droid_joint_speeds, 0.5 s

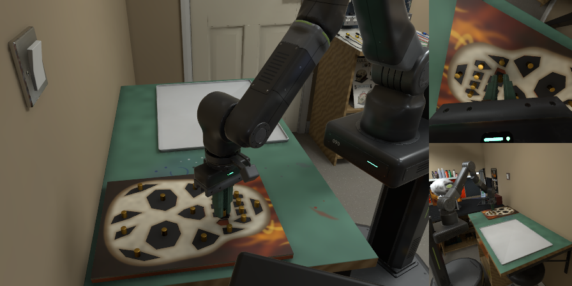R joints -10 54 80 0 47 90, 609 31 52, 0 1 -100, 99 16 0, 11. Torso joints 465. Base. Camera 911 547 571, -41 -75 -51, -88 48 0

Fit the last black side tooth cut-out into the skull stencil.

[-0.01, 0.06, 0.01, -0.02, -0.08, 0.03, 1.00, 0.000, 0.000, 0.000, 0.000]
